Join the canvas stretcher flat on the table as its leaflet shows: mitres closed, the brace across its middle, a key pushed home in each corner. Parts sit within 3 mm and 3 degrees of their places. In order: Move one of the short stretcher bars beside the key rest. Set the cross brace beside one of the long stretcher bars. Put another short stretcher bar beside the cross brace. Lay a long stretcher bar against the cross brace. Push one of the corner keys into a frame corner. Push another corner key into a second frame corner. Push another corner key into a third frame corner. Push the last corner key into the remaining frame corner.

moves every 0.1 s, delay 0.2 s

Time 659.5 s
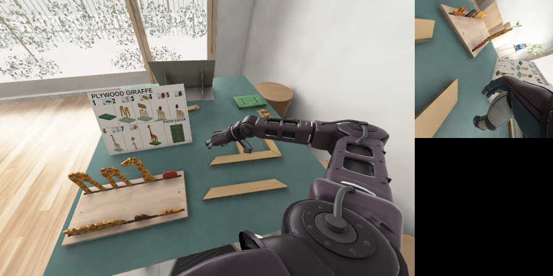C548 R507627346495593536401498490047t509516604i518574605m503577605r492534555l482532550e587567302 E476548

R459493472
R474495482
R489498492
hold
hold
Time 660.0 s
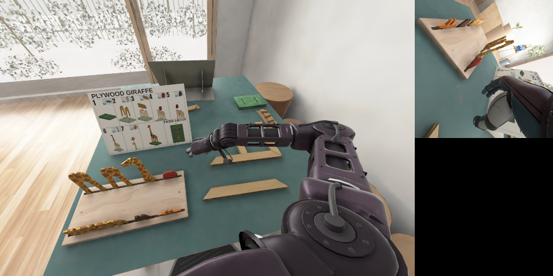C548 R489625333495593536401498490047t509516604i518574605m503577605r492534555l482532550e579573309 E476548

hold
hold
hold
R500501499
hold
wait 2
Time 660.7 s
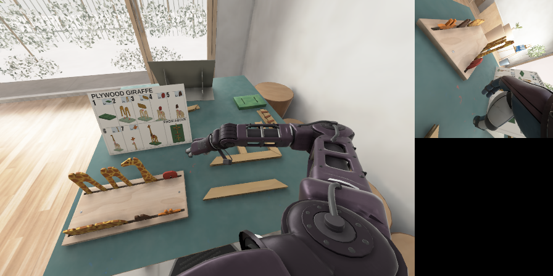C548 R489625333495593536401498490047t509516604i518574605m503577605r492534555l482532550e578573309 E476548

hold
B495504497
B486511492
B476519486
R498497495 B468526480
B461532476
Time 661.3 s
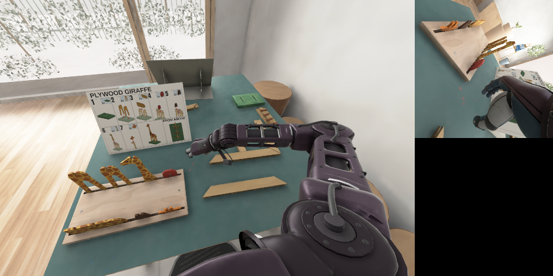C549 R489625332495593536401498490047t509516604i518574605m503577605r492534555l482532550e578573309 E476548

B455537472
B452540470
B452541470
B451541470
B453539471
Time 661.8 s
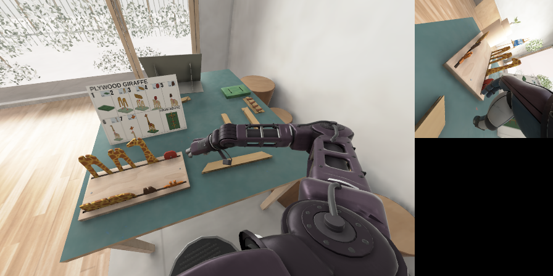C548 R489625333495593536401498490047t509516604i518574605m503577605r492534555l482532550e578573314 E476548

B458535474
B465529478
B472523482
B481516488
B491507494
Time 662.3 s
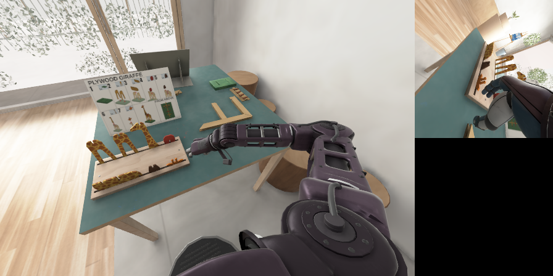C548 R489625334495593536401498490047t509516604i518574605m503577605r492534555l482532550e578573313 E476548

hold
hold
hold
hold
hold
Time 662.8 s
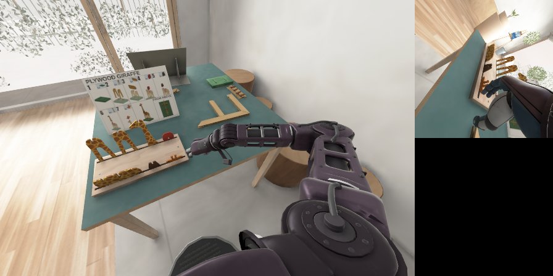C548 R489625333495593536401498490047t509516604i518574605m503577605r492534555l482532550e578573308 E476548

B500503501
R500500500 B499508502
B498516504
B498524506
B497532508
